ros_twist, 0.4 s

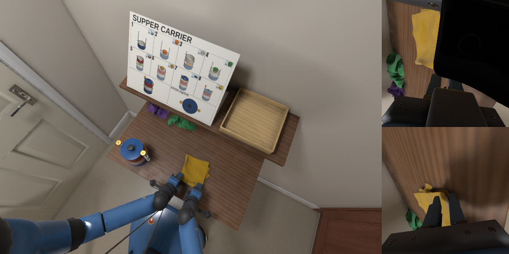R 403 -56 29, 64 3 -77, -77 0 -64, 20. L 404 56 29, 64 -4 -77, -77 0 -64, 20. Base. Camera 293 -51 1037, 36 17 -92, 47 -88 2

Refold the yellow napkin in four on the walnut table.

right_twist: {linear: {x: -0.025, y: 0.000, z: 0.018}, angular: {x: -0.01, y: 0.09, z: 0.00}}
right_gripper: {position: 0.020}
left_twist: {linear: {x: -0.026, y: 0.000, z: 0.019}, angular: {x: -0.01, y: 0.09, z: 0.00}}
left_gripper: {position: 0.020}
cmd_vel: {linear: {x: 0.000, y: 0.000}, angular: {z: 0.000}}
